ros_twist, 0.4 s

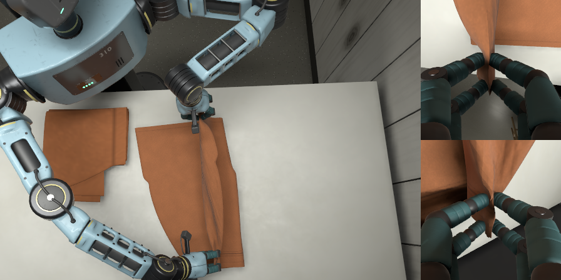R 696 -48 90, 31 54 -78, 38 68 62, 0, tips 18 -9 129, 19 8 132, -19 4 131, -19 -14 129. L 335 155 205, 5 9 -99, -48 -87 -10, 0, tips 18 4 130, 19 -13 130, -19 -9 131, -19 7 131. Base. Camera 601 9 1188, -18 12 -98, 59 81 0

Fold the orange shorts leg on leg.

right_twist: {linear: {x: -0.005, y: -0.006, z: -0.008}, angular: {x: 0.01, y: -0.01, z: 0.00}}
right_gripper: {position: 0.000}
right_thumb: {thumb_x: 0.000, thumb_y: 0.000, thumb_z: 0.000}
right_index: {index_x: 0.000, index_y: 0.000, index_z: 0.000}
right_middle: {middle_x: 0.000, middle_y: 0.000, middle_z: 0.000}
right_ring: {ring_x: 0.000, ring_y: 0.000, ring_z: 0.000}
left_twist: {linear: {x: -0.014, y: -0.025, z: -0.019}, angular: {x: 0.08, y: -0.03, z: 0.00}}
left_gripper: {position: 0.000}
left_thumb: {thumb_x: 0.000, thumb_y: 0.000, thumb_z: 0.000}
left_index: {index_x: 0.000, index_y: 0.000, index_z: 0.000}
left_middle: {middle_x: 0.000, middle_y: 0.000, middle_z: 0.000}
left_ring: {ring_x: 0.000, ring_y: 0.000, ring_z: 0.000}
cmd_vel: {linear: {x: 0.000, y: 0.000}, angular: {z: 0.000}}
